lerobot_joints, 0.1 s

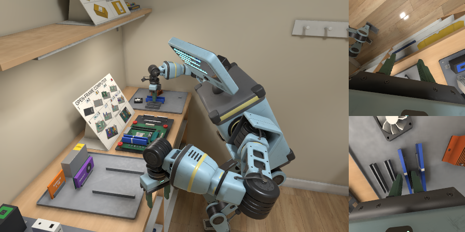R joints 110 90 -75 102 -90 93 -151, 415 -553 37, 0 0 -100, -30 -95 0, 24. L joints 143 74 -97 109 -81 99 -27, 459 411 112, 1 0 -100, 89 46 1, 58. Torso joints 316. Base. Camera 492 1002 786, -12 -86 -50, -99 13 2
{"right_j1.pos": 110.4, "right_j2.pos": 90.1, "right_j3.pos": -74.6, "right_j4.pos": 101.6, "right_j5.pos": -89.7, "right_j6.pos": 92.8, "right_j7.pos": -150.9, "right_grip.pos": 22, "left_j1.pos": 142.6, "left_j2.pos": 73.8, "left_j3.pos": -97.1, "left_j4.pos": 109.1, "left_j5.pos": -81.3, "left_j6.pos": 99.1, "left_j7.pos": -26.8, "left_grip.pos": 52, "t1.pos": 315.9, "forward.pos": 0.0, "left.pos": 0.0, "turn_left.pos": 0.0}

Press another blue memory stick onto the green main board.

{"right_j1.pos": 110.3, "right_j2.pos": 90.2, "right_j3.pos": -74.6, "right_j4.pos": 101.7, "right_j5.pos": -89.6, "right_j6.pos": 92.2, "right_j7.pos": -150.9, "right_grip.pos": 0, "left_j1.pos": 142.6, "left_j2.pos": 73.8, "left_j3.pos": -97.1, "left_j4.pos": 109.1, "left_j5.pos": -81.2, "left_j6.pos": 99.1, "left_j7.pos": -26.8, "left_grip.pos": 52, "t1.pos": 315.9, "forward.pos": -0.1, "left.pos": -0.1, "turn_left.pos": 0.0}
